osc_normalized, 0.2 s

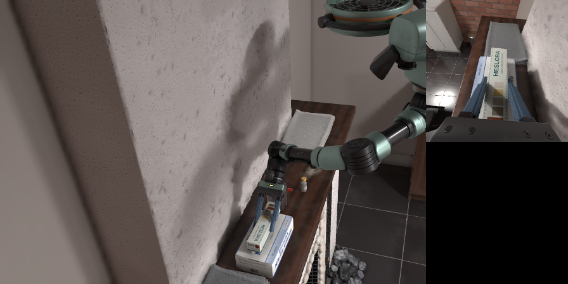R 582 -75 103, 53 51 -68, 69 -72 0, 41. Camera 990 859 1096, -24 -80 -54, -93 36 -12

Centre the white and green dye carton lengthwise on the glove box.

[0.010, -0.003, -0.071, 0.002, -0.004, 0.007, 0.02]
